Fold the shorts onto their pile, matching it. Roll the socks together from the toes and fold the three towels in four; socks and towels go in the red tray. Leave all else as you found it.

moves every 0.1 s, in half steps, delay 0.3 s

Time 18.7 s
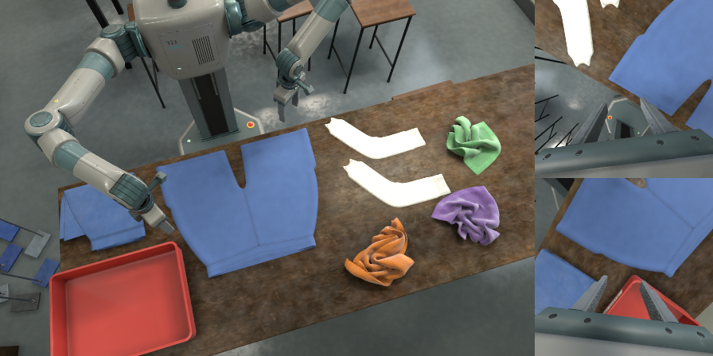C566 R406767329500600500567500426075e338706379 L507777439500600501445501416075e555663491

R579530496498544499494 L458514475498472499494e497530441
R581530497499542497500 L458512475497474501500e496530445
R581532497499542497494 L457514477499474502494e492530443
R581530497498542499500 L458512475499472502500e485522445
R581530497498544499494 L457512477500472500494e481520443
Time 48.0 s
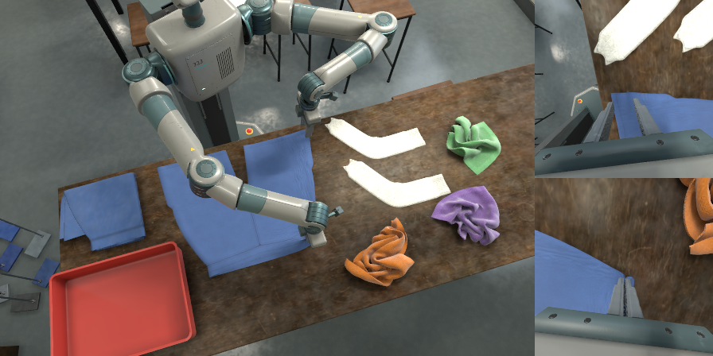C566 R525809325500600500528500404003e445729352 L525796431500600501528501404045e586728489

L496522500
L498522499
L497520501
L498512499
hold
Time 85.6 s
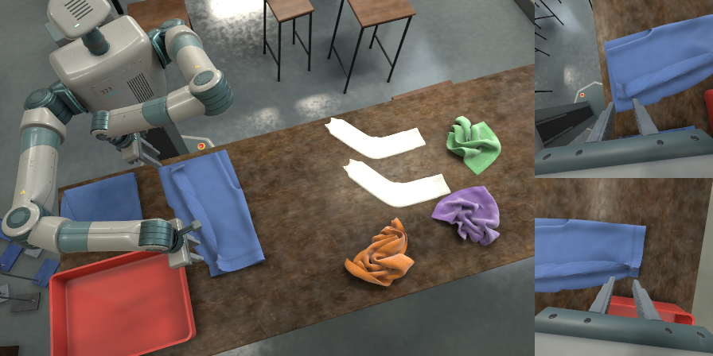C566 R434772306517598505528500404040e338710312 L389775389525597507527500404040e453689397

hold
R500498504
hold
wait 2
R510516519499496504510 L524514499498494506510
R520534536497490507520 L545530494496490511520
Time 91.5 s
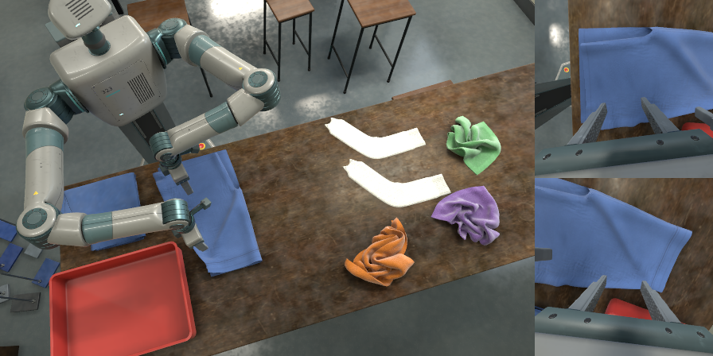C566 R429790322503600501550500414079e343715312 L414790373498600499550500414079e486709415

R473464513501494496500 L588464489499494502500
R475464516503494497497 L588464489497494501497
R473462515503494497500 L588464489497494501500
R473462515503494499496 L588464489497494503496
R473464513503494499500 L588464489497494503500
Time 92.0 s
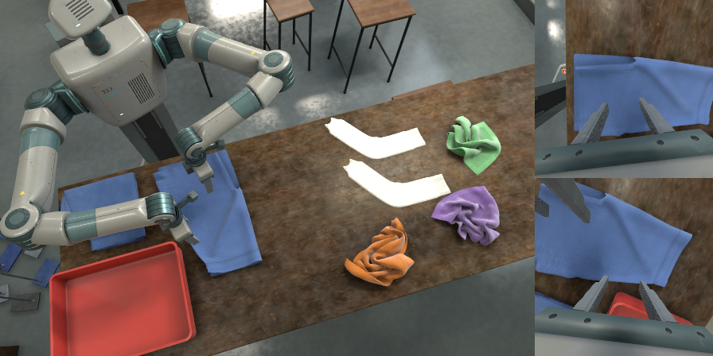C566 R424782325505600503554499416071e336712311 L432782370495600497554500416071e497707430

R473464513503492497496 L587464491497494503496
R473464513 L588464489497494503500
R473466513501494496500 L582466489499494502500
R482476512 L556476494499496502500
hold
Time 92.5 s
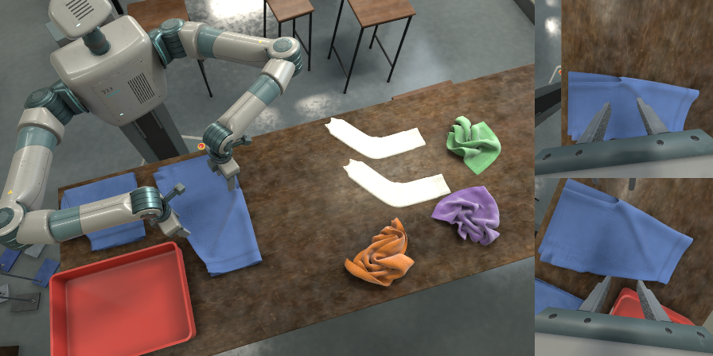C566 R417774328507600505559500419060e329708310 L454774367493600494559500419060e503706442

R497496503
hold
L497498501
hold
hold
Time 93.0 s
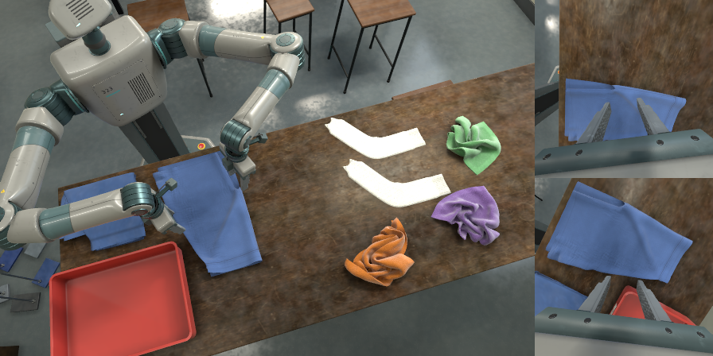C566 R415770329509599506560500420060e325707310 L464770366491599494560500420060e505706447

L497498501
L496496500
hold
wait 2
B500501499
B498507492
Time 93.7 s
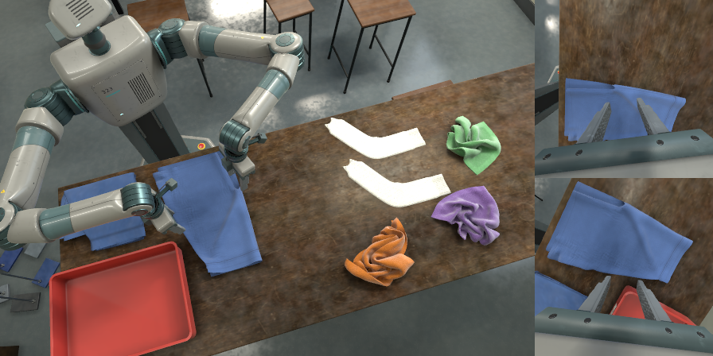C566 R415770329508599506560500420060e325707310 L463770366491599494560500420060e505706447

B494519480
B490533466
B488545454
B486553445
B485558440
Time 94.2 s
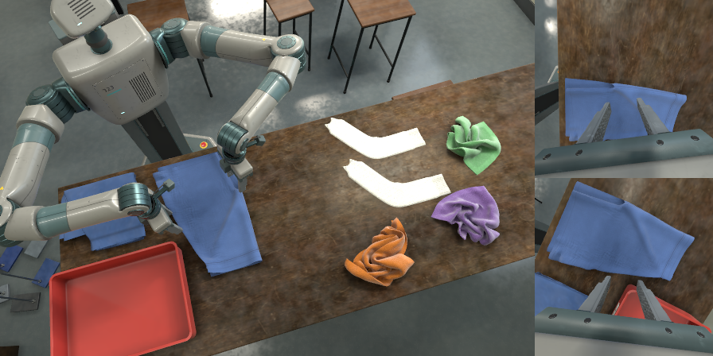C566 R412771330509599506557500418060e323707313 L462770364491599494557500418060e507706446

B485558439
B486555442
L498500499 B488548448
B490539458
B493527471
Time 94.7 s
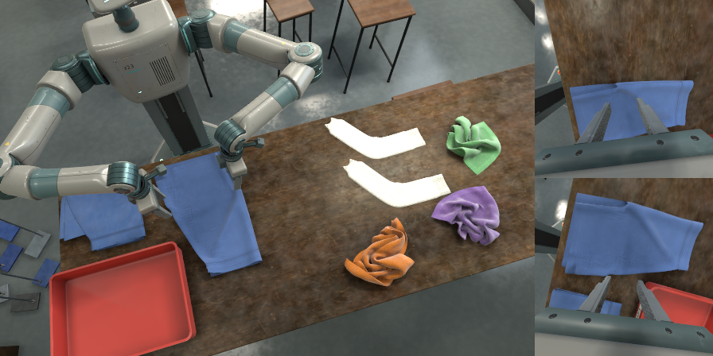C566 R403770344510599504538500408060e312707344 L459770367490599496538500408060e519706436

B496513486
hold
hold
hold
hold
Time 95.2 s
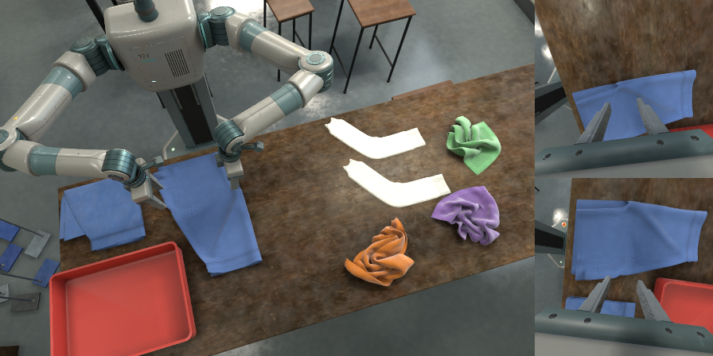C566 R399770351510599502528500404060e308707365 L458770367489599497528500404060e525706428

hold
hold
hold
hold
R501530503 L496530500
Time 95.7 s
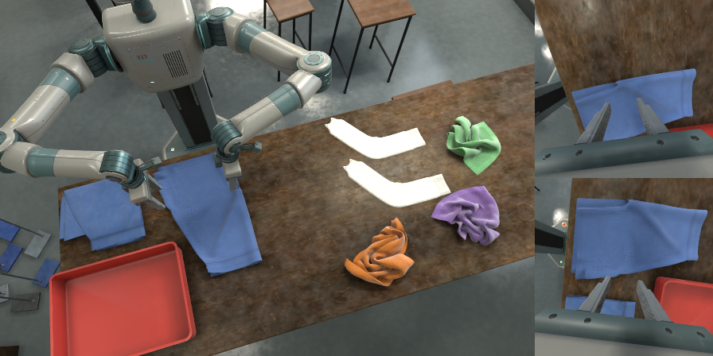C566 R399770350510599503528500404060e308707365 L457770367490599497528500404060e525706428

R507562503 L496562500
R511586504 L496586500501500498500
R514588503499500502500 L496590499
R511588504 L494588500
R511586504499500502503 L493588502501500498503
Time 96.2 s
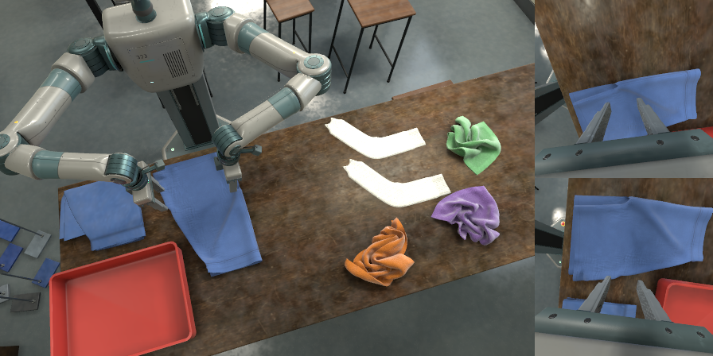C566 R399777351510599503528500404060e309709364 L457777367490599497528500404060e525709427

R509586504e518546492 L493588502e491544486
R509584504 L494584500
R506566502 L496566500
R503544503 L497544501498500499500
R501526503 L499528502
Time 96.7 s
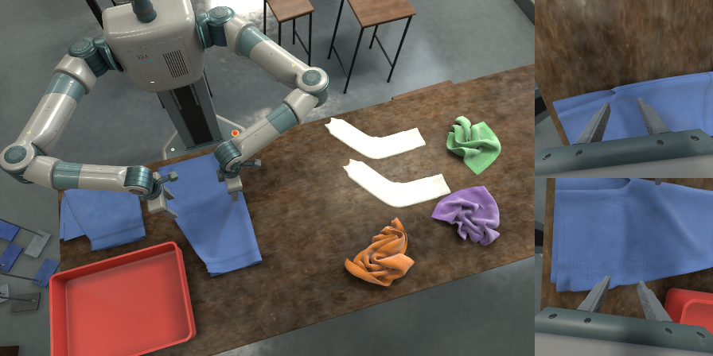C566 R402797351508600503528500404063e312720362 L455797366491600498528501404063e525720424

R499522504 L499522504
R499524504 L499522502
R499522502 L499522502
R499514502 L500514500500500500497
R499506502500500500497 L499506502500500500496
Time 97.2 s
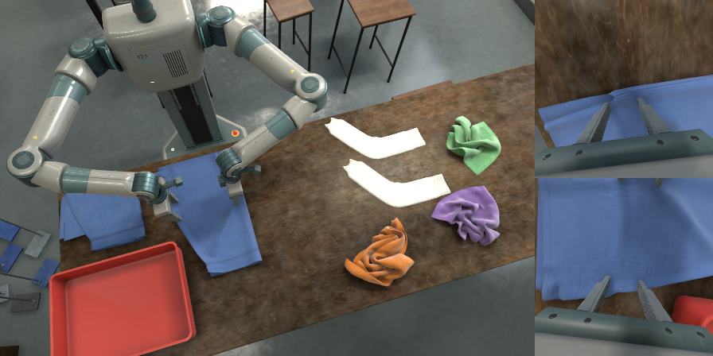C566 R403807351509600503528500404063e314726361 L455807366492600498528500404063e524725423

R499504502500500500509
L499504502500500500503
hold
hold
hold
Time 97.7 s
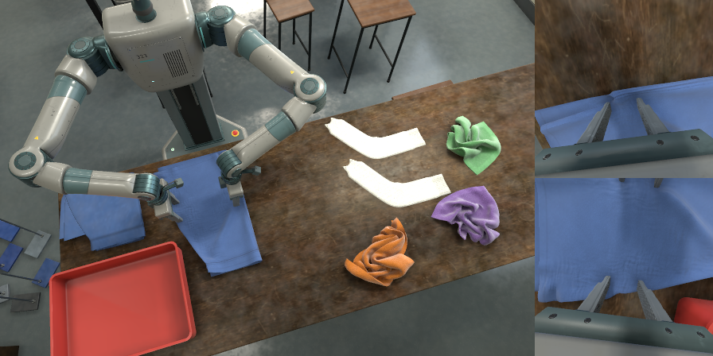C566 R403809351509600503528500404062e314728361 L455809366492600497528499404060e524727423

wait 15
R499504502500500500492 L499504504502500501492
hold
hold
hold
R499504502498500499492 L499504504500500500492
hold
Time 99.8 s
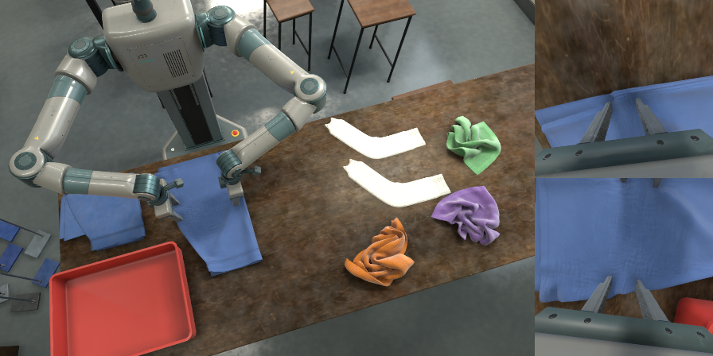C566 R403809351508600503528501404054e314728361 L455809366492600497528500404055e524727423

L501502503
hold
R499504502500500500492 L501502503502500501492
hold
hold
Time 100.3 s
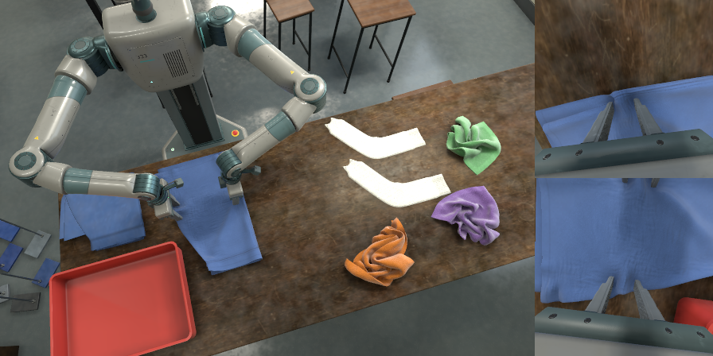C566 R403809351509600503528500404047e314728361 L455809366492600497528499404047e524727423

hold
R499502502500500500492 L499502504500500500492
hold
hold
hold
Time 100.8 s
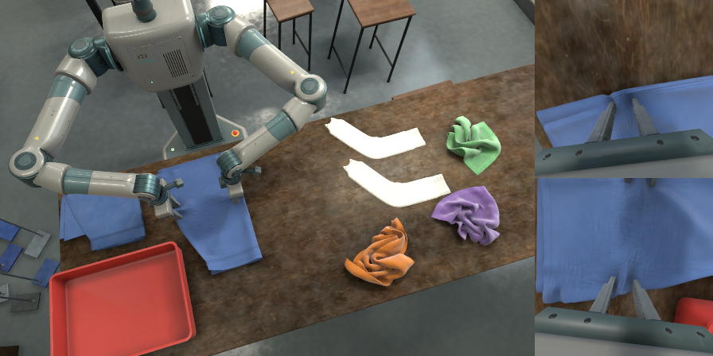C566 R403809351508600503528500404031e314728361 L455809366492600497528499404031e524727423

R499502502498500499492 L500502504502500501492
hold
hold
hold
R499502502500500500492 L499502502501500498490
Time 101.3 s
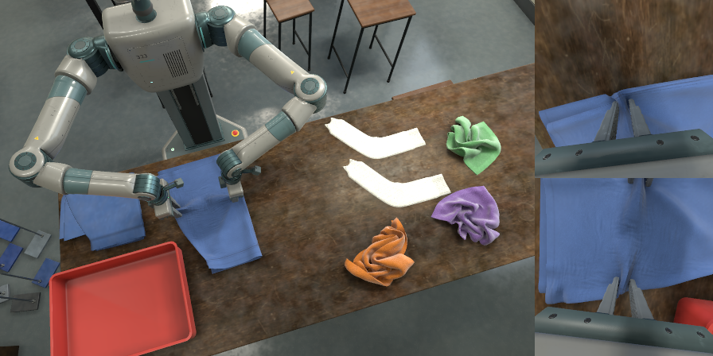C566 R403809351509600503528500404024e314728361 L455809366491600497528499404024e524727423

L499502502501500498490
hold
L501502503
R499502502500500500492 L501502503502500501494
hold
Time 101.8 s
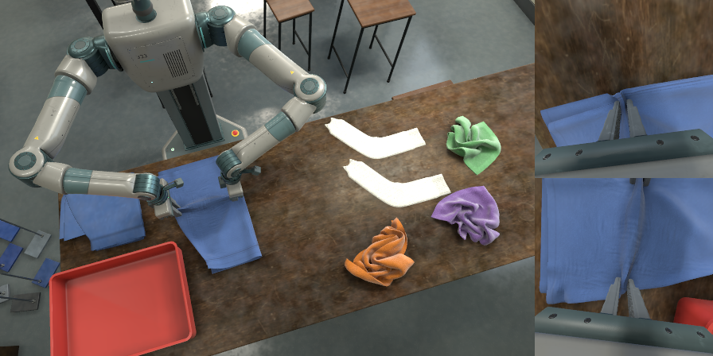C566 R403809351509600503528500404016e314728361 L455809366492600497528499404016e524727423

hold
hold
R499502502500500500495 L500502504500500500494
R499502502500500500495 L500502504500500500494
R499500502
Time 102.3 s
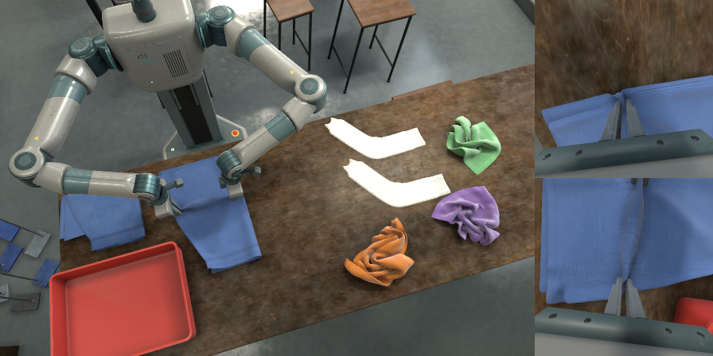C566 R403809351509600503528500404009e314728361 L455809366492600498528500404012e524727423

hold
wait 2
R499488502 L501488503
R499476502 L501476503
R499464502 L499466502
R499460504 L499462504
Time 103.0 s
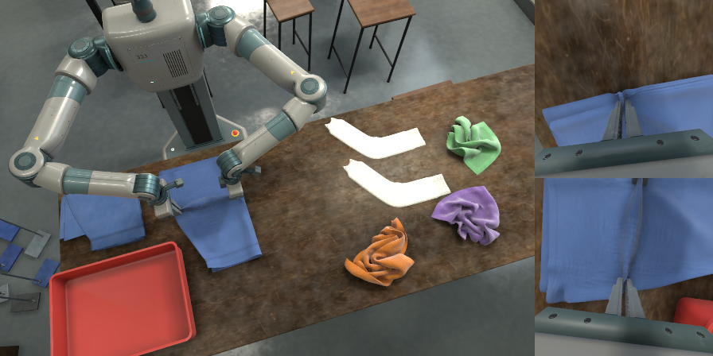C566 R403809351509600503528500404007e314728361 L455809366491600497528500404008e524727423

R499460502 L499460504
R499462502 L501460503
R499462502 L499460502
R499462502 L499462502
R499462502 L499462502
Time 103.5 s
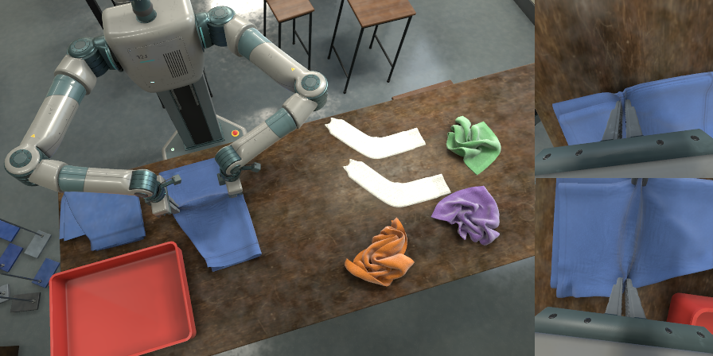C566 R403801351509600503528500404007e313724361 L455801366492600498528500404008e524724424

R499464502e506478500 L499464502
R499474502 L499474502
hold
hold
hold
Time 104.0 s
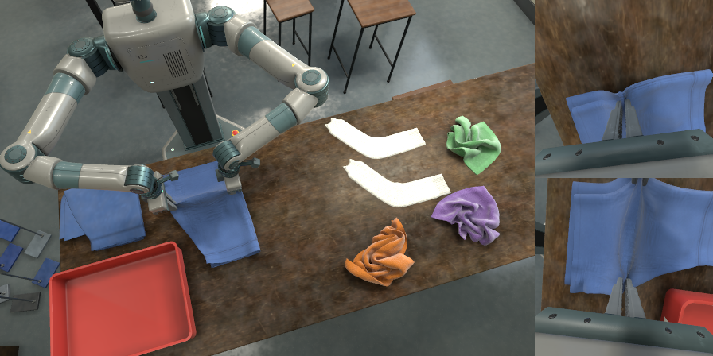C566 R403793351509600503528500404007e313720362 L455793366492600498528500404008e524719424

hold
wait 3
R500470500498500499500 L500470500498500499500
R499444497 L501444498e496468500
R499424497496500499500 L501424498496500499500e495454502
R499422497496500500500 L501420498496500499500
